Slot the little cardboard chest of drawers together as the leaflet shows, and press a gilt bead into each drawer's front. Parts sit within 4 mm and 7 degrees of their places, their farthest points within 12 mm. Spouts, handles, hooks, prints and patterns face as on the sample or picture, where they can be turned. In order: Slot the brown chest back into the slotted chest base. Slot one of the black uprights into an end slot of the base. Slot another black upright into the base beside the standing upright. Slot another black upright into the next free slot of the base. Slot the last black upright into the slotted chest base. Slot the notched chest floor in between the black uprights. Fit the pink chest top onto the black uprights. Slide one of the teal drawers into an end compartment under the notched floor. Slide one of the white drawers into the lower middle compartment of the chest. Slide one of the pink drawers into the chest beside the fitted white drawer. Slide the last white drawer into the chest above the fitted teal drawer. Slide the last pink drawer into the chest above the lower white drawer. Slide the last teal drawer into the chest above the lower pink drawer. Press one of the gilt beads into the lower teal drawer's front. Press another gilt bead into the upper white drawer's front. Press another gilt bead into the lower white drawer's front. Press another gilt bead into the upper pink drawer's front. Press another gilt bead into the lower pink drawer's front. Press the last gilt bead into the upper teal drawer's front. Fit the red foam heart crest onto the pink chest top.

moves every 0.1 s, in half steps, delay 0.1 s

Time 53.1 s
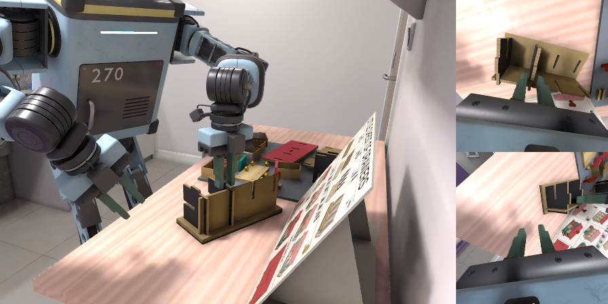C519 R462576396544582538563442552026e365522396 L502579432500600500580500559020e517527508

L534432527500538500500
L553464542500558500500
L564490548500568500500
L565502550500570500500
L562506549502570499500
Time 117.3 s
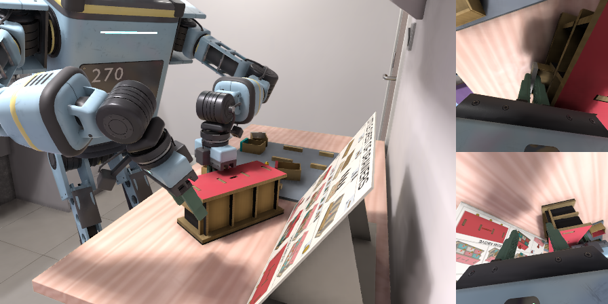C519 R488576397540587530439500579057e392531400 L496597454499600500559500419007e527538525

L497496503
L497484503
L497470503499500496500
L488478513490500491500
L482494524479500485500
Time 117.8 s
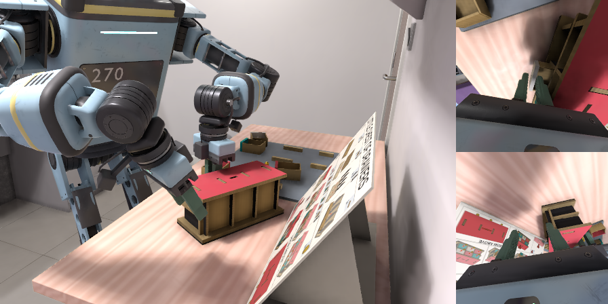C519 R488576396540587530439500579057e392531400 L495592455501600498559498419016e528537525

L481508527476500482500
L483514522473500481500
L489524511473500481500
L500530500476500482500
L511526485479500485500
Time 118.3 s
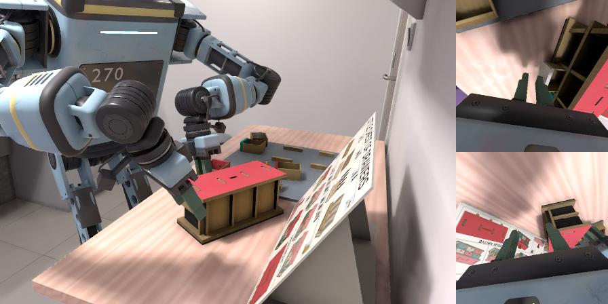C519 R488576397540587531439500579057e392531400 L491596460518595475556469423016e531540533

L520520475485500489500
L522510470491500493500
L521502470
L518498476
L514500482e501488491
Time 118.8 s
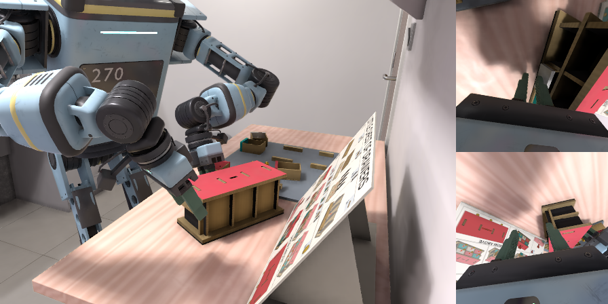C519 R488576396540587530439500579057e392531400 L496599453525590465554457427016e530543533

L507500491e502492493
hold
hold
hold
L495494515501504502500
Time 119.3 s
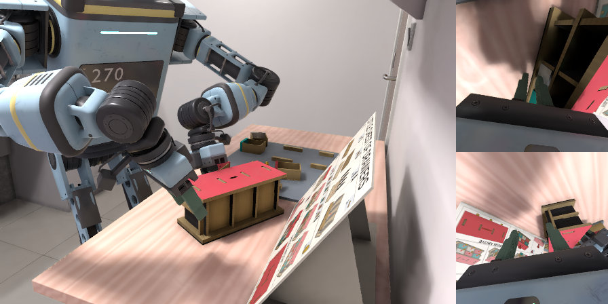C519 R488576397540587530439500579057e392531400 L497599452525590465554457427016e530541532

L489486532503510503500
L488476556509524505500
L491470576516538507508
L499468591521550509500
L503470595523556508500
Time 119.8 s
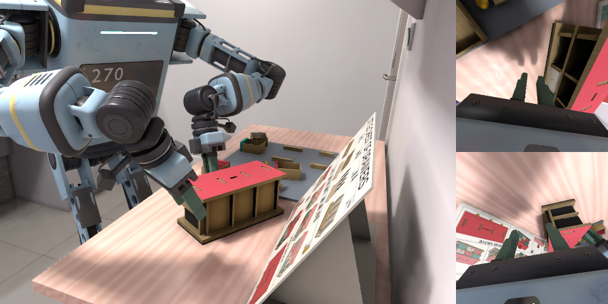C519 R488576397540587531439500579057e392531400 L495594465514594469538466414024e535537540

L506470597524558506500
L508470596525558503500
L510470595525558503500
L511476594526558501500e519452553
L512490592525556497500
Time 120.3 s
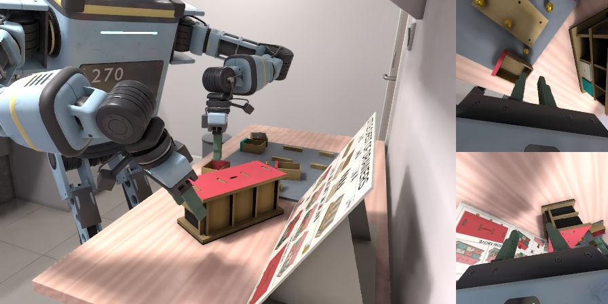C519 R488576397540587531439500579057e392531400 L497586491498599487488487402024e544525558

L511506584521550494500
L509522555514534497500
L505528524506514498500
L500520506502504499500
hold
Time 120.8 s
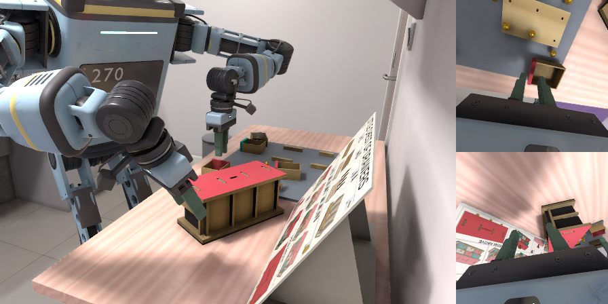C519 R488576397540587530439500579057e392531400 L499589506500600499458499409024e546521567

hold
hold
L502516499
L502532499
L500538500
L498532501
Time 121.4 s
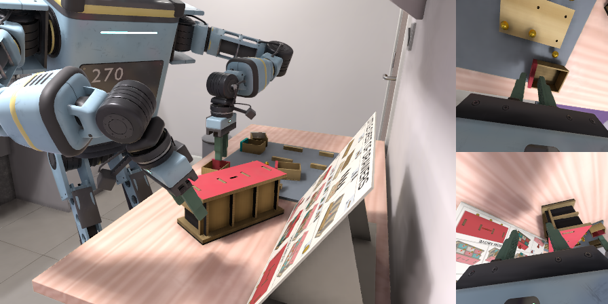C519 R488576397540587530439500579057e392531400 L499593506499600500458500409024e545523567

L500520500
hold
hold
L500500500500500500496
hold
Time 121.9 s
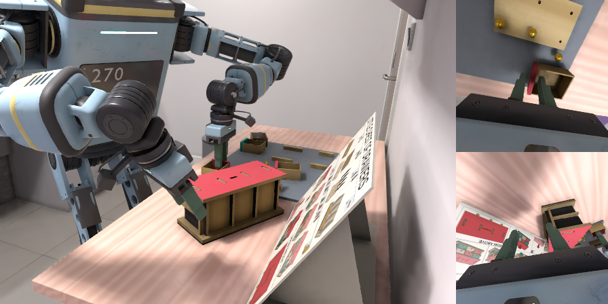C519 R488576397540587530439500579057e392531400 L499598506499600500458500409024e544526567

L500500500500500500496
hold
L500500500500500500496
hold
L500500500500500500497
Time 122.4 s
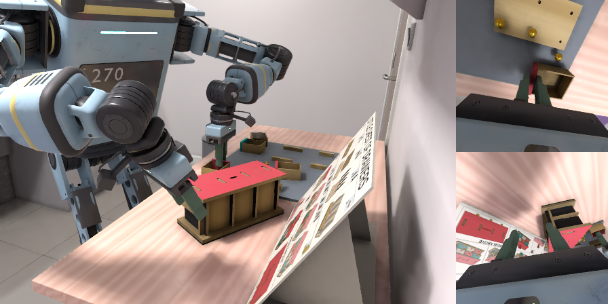C519 R488576397540587530439500579057e392531400 L499598506499600500458500409012e544526567

hold
L500500500500500500497
hold
hold
hold
L500480500
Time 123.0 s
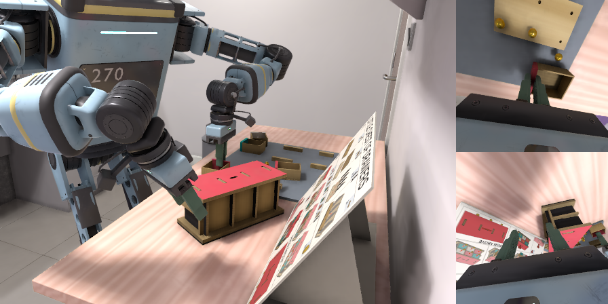C519 R488576397540587530439500579057e392531400 L499598506499600500458500409007e544526567

L499456498500498500500
L498432490500490500500
L498422479500478500500e507460480
L498448462500458500500
L497486448500440500500
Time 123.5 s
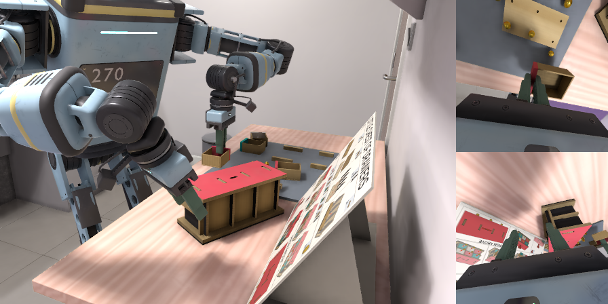C519 R488576397540587530439500579057e392531400 L499585504500600499465499406007e546520565

L496514441501432502500
L498522441500430500500
L498526441500432500500
L496530441500432500500
L498540445500438500500e482528453
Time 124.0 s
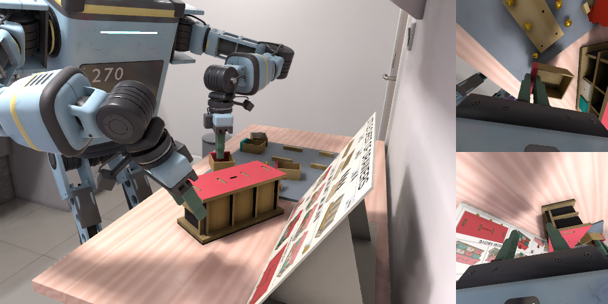C519 R488576397540587530439500579057e392531400 L498586489499600500525500403007e543524551

L500548451500446500500e481528462
L508538460499468498500e485520474
L516522470
L513510484
L505502496498500501500
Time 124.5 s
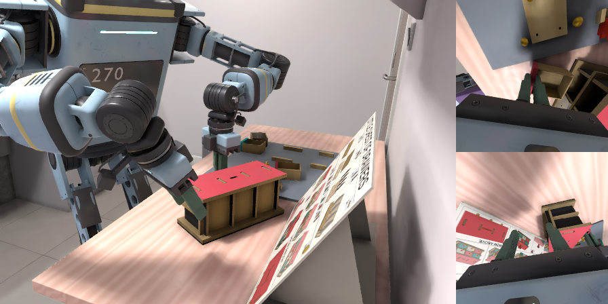C519 R488576396540587530439500579057e392531400 L499596476500600500560500420007e539530542

hold
L500500500
L501500497
L505500491
L511500485
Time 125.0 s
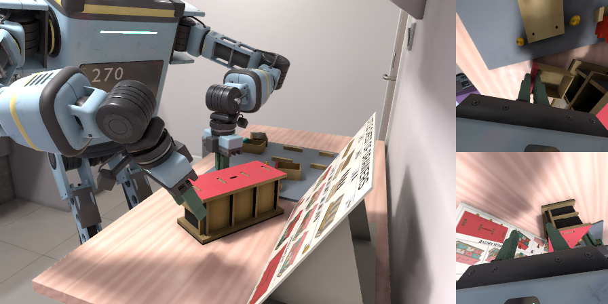C519 R488576397540587530439500579057e392531400 L500596476500600500560500420007e539530542

L515500479
L518500476
L522500470
L525500466
L524500469
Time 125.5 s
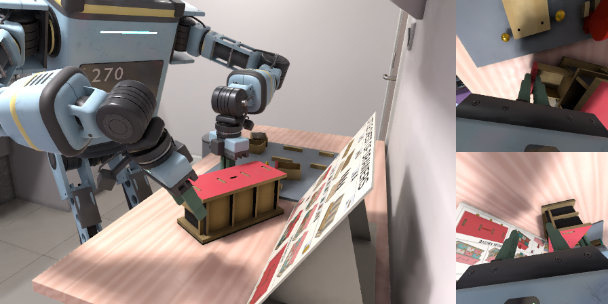C519 R488576397540587530439500579057e392531400 L505596470499600500560500420007e538530539

L521502472
L513500484
hold
L500500500
hold
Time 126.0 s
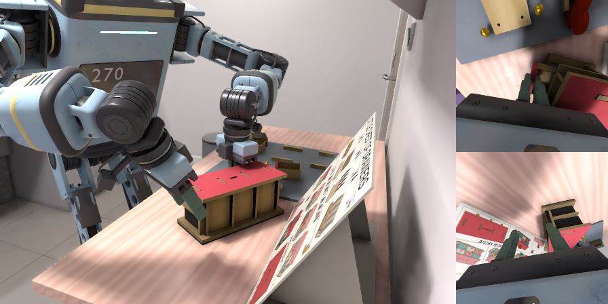C519 R488576397540587530439500579057e392531400 L509596464500600500559500420007e537530536

L500500500500500500508
L498500501
L499498503
L497484503
L496470506499500498500
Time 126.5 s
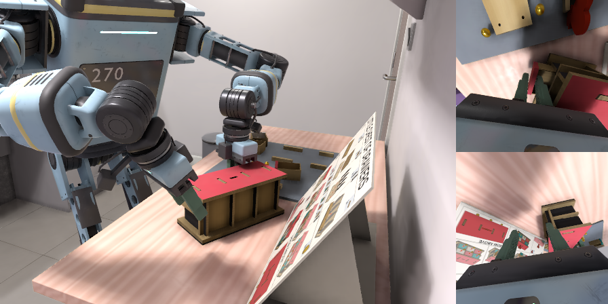C519 R488576397540587530439500579057e392531400 L509596465500600500560500420015e537530536

L489476515490500491500
L481496527479500485500
L479510530475500480500e513504538
L485516521473500481500
L493524509473500481500
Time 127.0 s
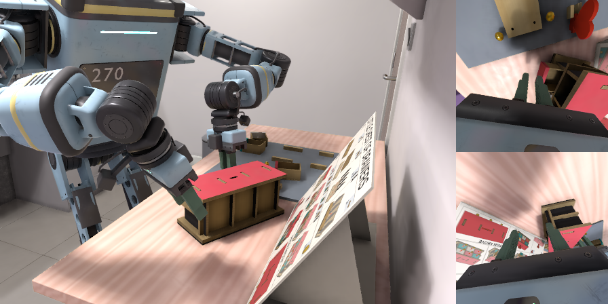C519 R488576397540587530439500579057e392531400 L505593470512598484558480421015e539529542

L499530498473500481500
L510524483479500485500
L521516472485502489500
L524510469
L521504472
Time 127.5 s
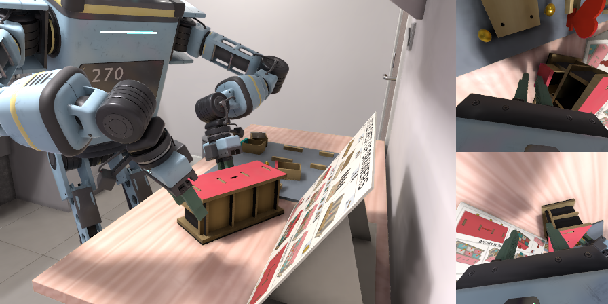C519 R488576397540587530439500579057e392531400 L507599466524591466554458427015e539534546

L518498476
L514498482
L506500489
L503500497
hold
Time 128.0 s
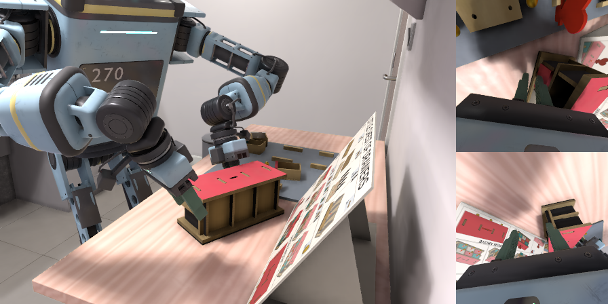C519 R488576397540587530439500579057e392530400 L510599461524591466554458427015e538533544

hold
L489490515
L480476531
L486462551503502501500e519476531
L497456570505506502508e526464554
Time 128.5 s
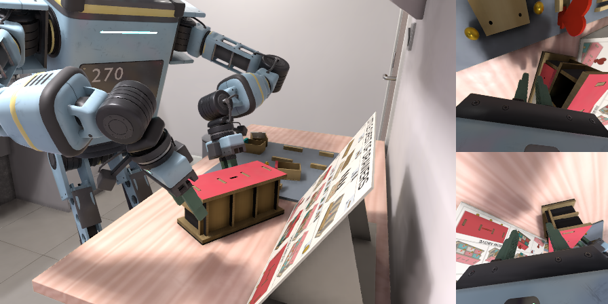C519 R488576396540587531439500579057e392531400 L508596466524591466553458427015e539533546

L512468590509512505500e527464584
L522486605509516507500e522468605
L524498611511518506500e516470616
L524500611511516506500e504470619
L524498611510516505500e494466621
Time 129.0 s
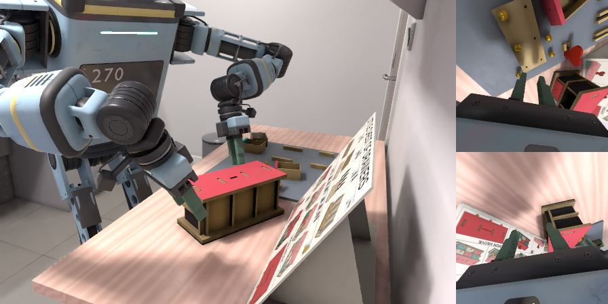C519 R488576397540587531439500579057e392531400 L512590492516594470545466417023e545524569

L524500611510516505500
L526500610511516506500
L526500610513518506500
L524500611512518504500
L524500611512516502500
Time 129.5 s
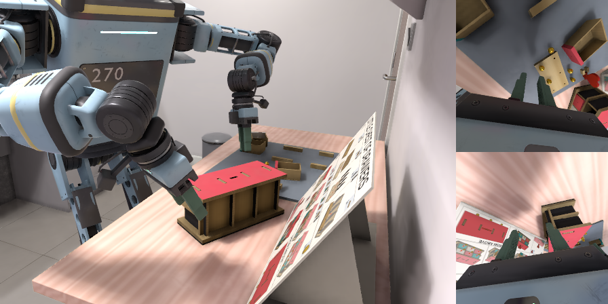C519 R488576397540587531439500579057e392531400 L519590522507597478533477408023e539515601

L527500612512516502500
L527500612512518504500
L527500612512518504500
L527500612512516502500e423470573
L527500612513516501500e425474562
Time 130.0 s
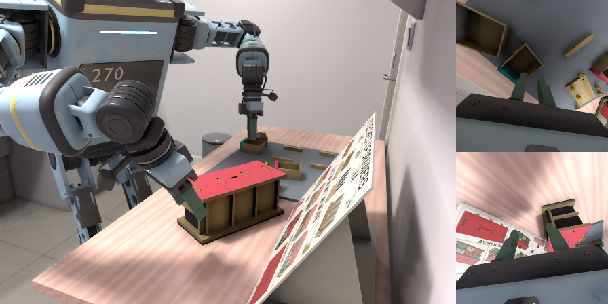C519 R488576397540587531439500579057e392531400 L526590552502599487518487403023e521506628

L528498609513518501500e428478552
L527500607513518501500
L525500602511516500500
L519498581508512499500
L514498552506508500500
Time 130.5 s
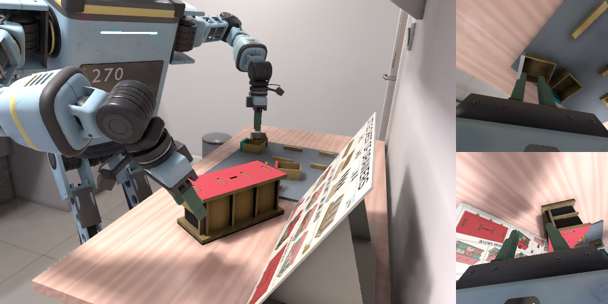C519 R488576397540587530439500579057e392531400 L533590580500600498504498400023e503499641

L508500525
hold
hold
hold
L499516498
L499532498e518512491
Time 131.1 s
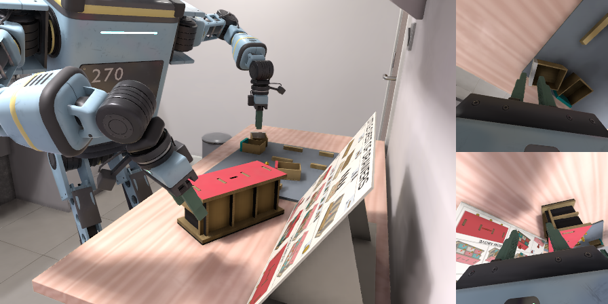C519 R488576397540587530439500579057e392531400 L535590585500600499501499400023e499496643

L499538498e520516490
L501534497500500500500
L499520498
hold
hold
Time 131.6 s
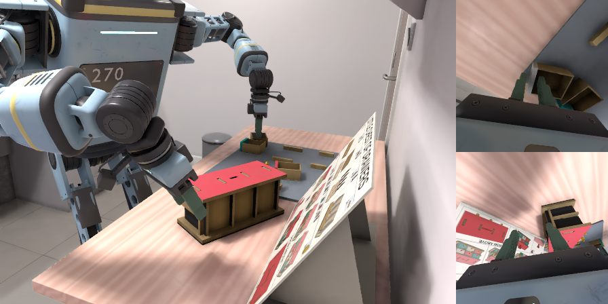C519 R488576397540587530439500579057e392531400 L535598585500600500501500400023e504499641

L501500502500500500496
L501500502
L500500500500500500496
L500500500500500500496
L500500500500500500496
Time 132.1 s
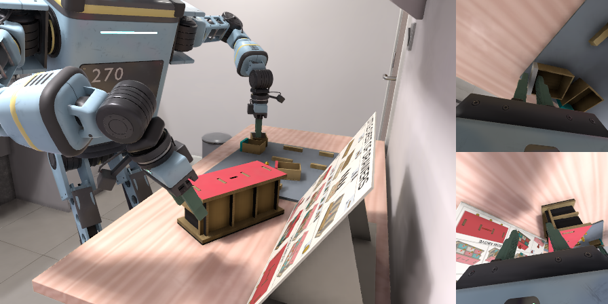C519 R488576397540587530439500579057e392531400 L535598585500600500501500400017e503499641

L500500500500500500496
L500500500500500500496
hold
L500500500500500500497
hold
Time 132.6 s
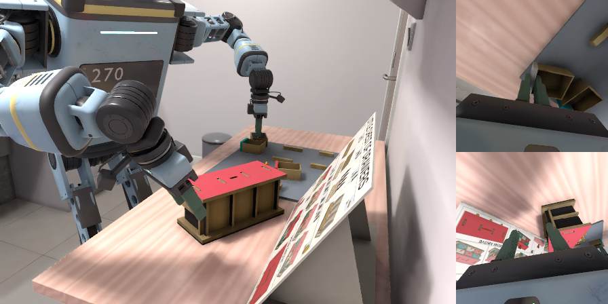C519 R488576397540587530439500579057e392531400 L535598585500600500501500400008e503499641

hold
hold
L500478500
L500454500
L499426498e464488517
L496410491e463494515
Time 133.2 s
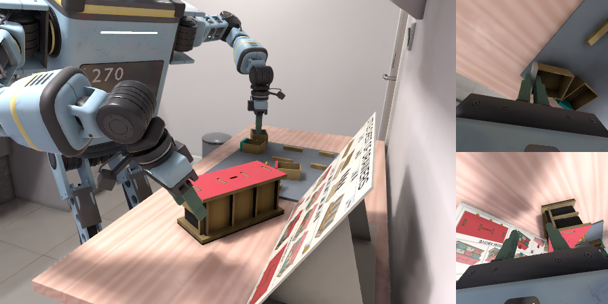C519 R488576397540587530439500579057e392531400 L535593585500600500501500400007e501498642

L492418462500496500500
L487440430501490502500
L484472405501488502500
L482498393500488500500
L478508390500486500500
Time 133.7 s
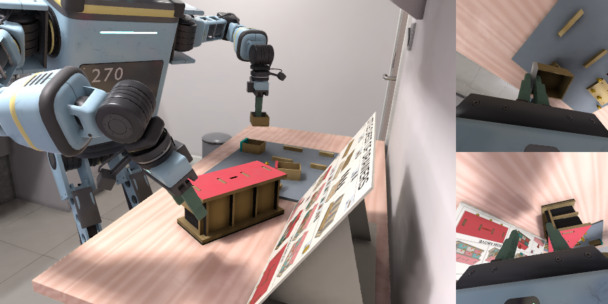C519 R488576397540587530439500579057e392531400 L532575572500600500507500400007e504498640

L475508392500486500500
L469508394500486500500
L463508394498486501500
L457508397498486501500
L454510400500486500500e569530387
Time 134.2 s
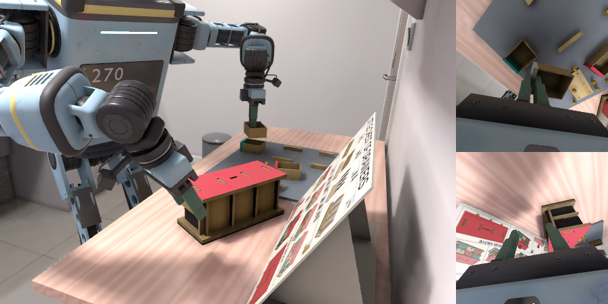C519 R488576397540587530439500579057e392531400 L524577543500600500519500402007e530508619

L449510402500486500500
L445506404500486500500
L440508408498486501500
L442508407498486501500
L442508407500486500500e513526368
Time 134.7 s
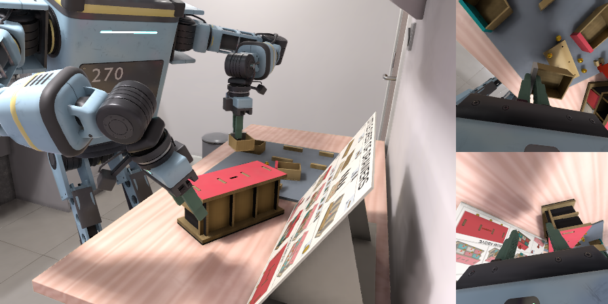C519 R488576396540587530439500579057e392530400 L510580517500600500532500405007e544517586

L439508406500486500500e502522368
L439508406498486501500e490522375
L442508407498486501500
L442508407500486500500
L442506407500486500500
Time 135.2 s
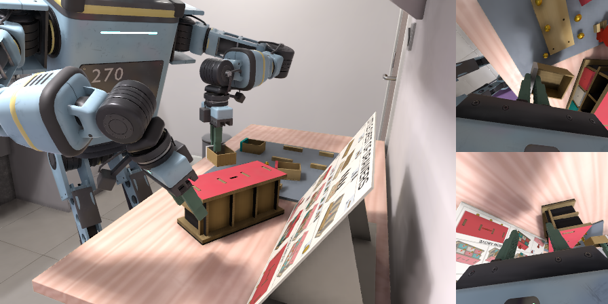C519 R488576396540587530439500579057e392531400 L494582492500600500544500410007e543524551

L440508408498486501500
L440508408498488501500
L444508408500488500500
L451506414500488500500e444502419
L467506431497490499500e458496443
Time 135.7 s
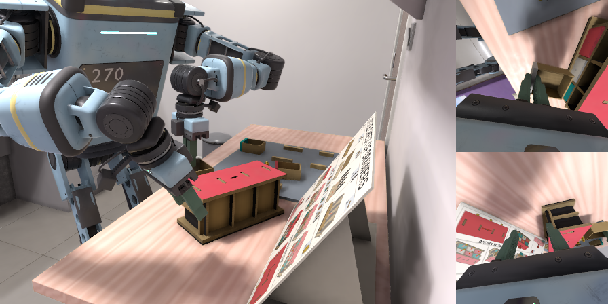C519 R488576397540587530439500579057e392531400 L478584467500600501555501417007e530529523

L484502455
L496502478498498501500
hold
hold
hold
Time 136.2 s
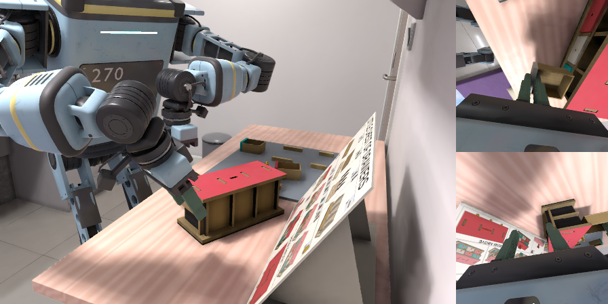C519 R488576397540587530439500579057e392531400 L473585456500600500559500419007e524528514

L508500493
L515500483
L517500478
L519500477
L521500472
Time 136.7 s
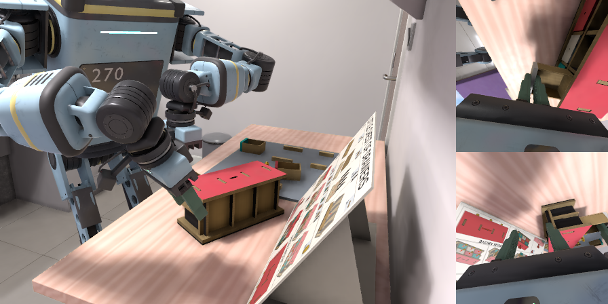C519 R488576397540587530439500579057e392531400 L476585452500600500559500419007e523528514

L525500466
L524500467
L521500472
L511500485
hold
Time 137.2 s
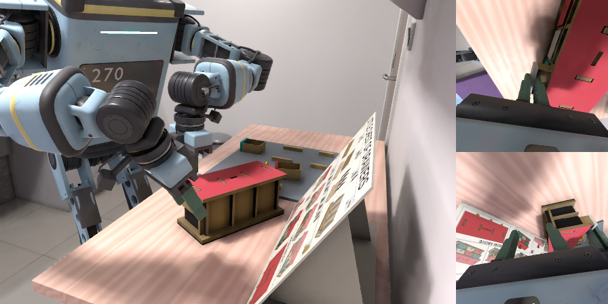C519 R488576396540587530439500579057e392531400 L482585444499600500559500419007e521527511

L500500500
hold
L500502500502500499508
hold
L499498503
L497482503
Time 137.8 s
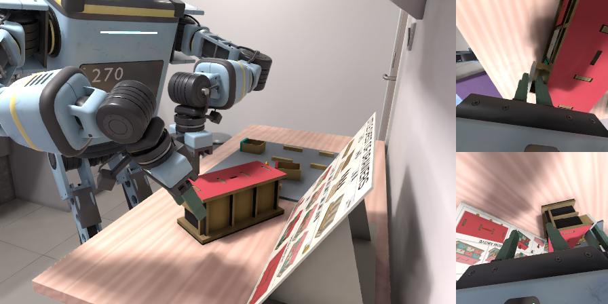C519 R488576396540587530439500579057e392531400 L482585444500600501559501419015e521527511

L496470506497500497500
L489478515488500492500
L482494526479500485500
L481508527474500482500
L483516522473500481500e512502515
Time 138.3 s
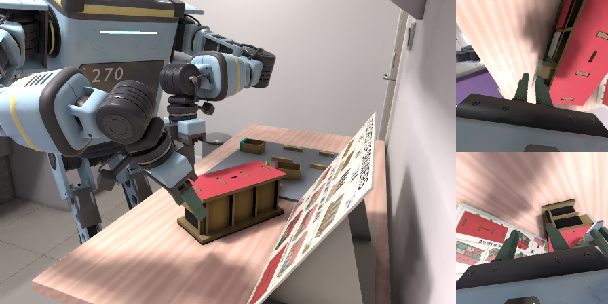C519 R488576397540587531439500579057e392531400 L479581448508599489559487420015e524525513

L492524512475500480500
L499528498476500482500
L511526485479500485500
L519518473485500489500
L522508470491500495500
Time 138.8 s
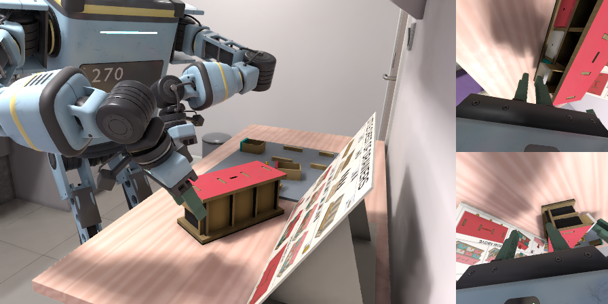C519 R488576397540587530439500579057e392531400 L479587448523592468554460426015e525528516

L521504470
L518500476
L514498482
hold
L503500497
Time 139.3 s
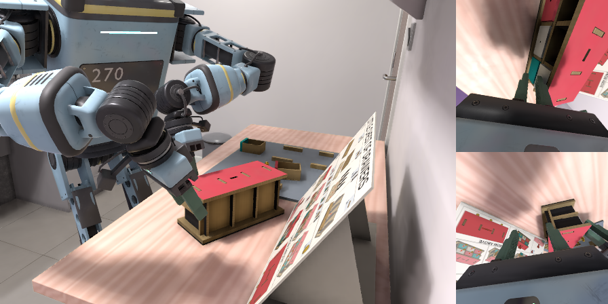C519 R488576396540587530439500579057e392531400 L484588442524591466554458427015e524528515

hold
hold
L488490513
L484482530
L508478546503492503500
L539482560509482505508e537486539
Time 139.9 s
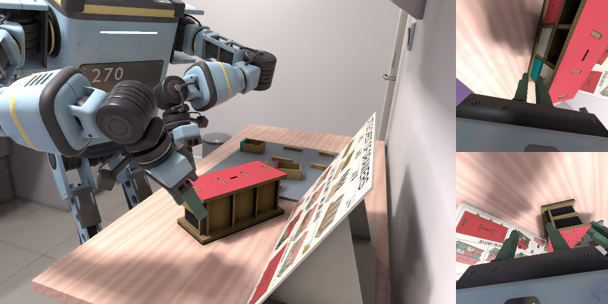C519 R488576396540587531439500579057e392531400 L482585446524591466554458427015e525527516

L563492568512476508500e544488558
L575502571513472512500e548496572
L581508574511470513500e545498581
L581512574511472513500e541500583
L580508572510472513500e536496585
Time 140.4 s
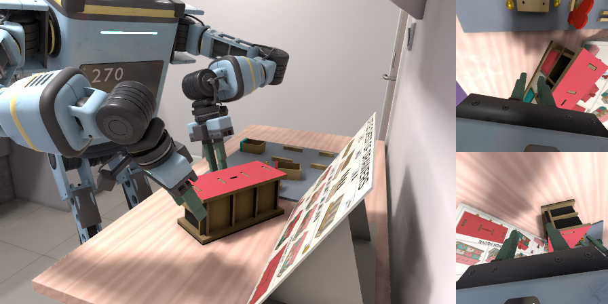C519 R488576397540587531439500579057e392531400 L501585465522596481574471439023e536525532

L579512574510472513500e530496587
L580508572510470513500
L580508572510470515500
L579510570508472516500
L577510571506472515500
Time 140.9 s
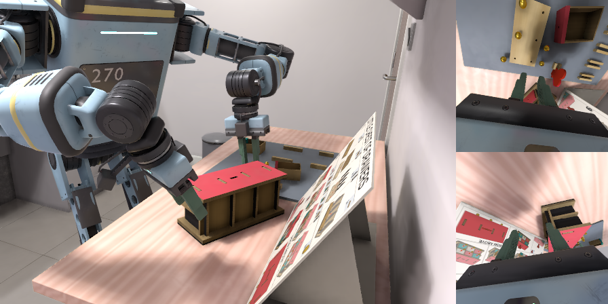C519 R488576397540587530439500579057e392531400 L522587484512599495591487460023e544524556

L575508569505472513500
L570506563503474514500e501484568
L553506548503480512500
L536504531503486507500
L517504515
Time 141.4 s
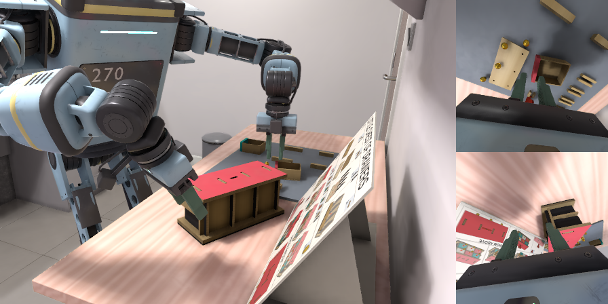C519 R488576397540587530439500579057e392530400 L540589500500600500598500481023e545521575

hold
hold
L500516500
L500532500
L499538498
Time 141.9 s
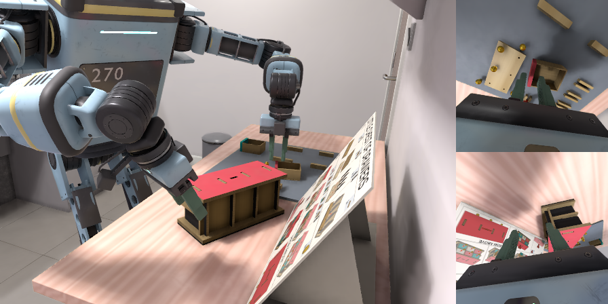C519 R488576397540587530439500579057e392531400 L541592501500600501598501482023e545522576

L499534498
L500522500
hold
hold
L500500500498500501496
hold
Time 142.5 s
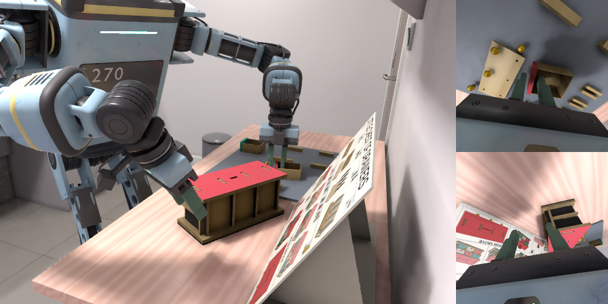C519 R488576397540587530439500579057e392531400 L541598501500600501598500482023e544525575

L498500501500500500496
L498500501500500500496
hold
L501500502500500500496
hold
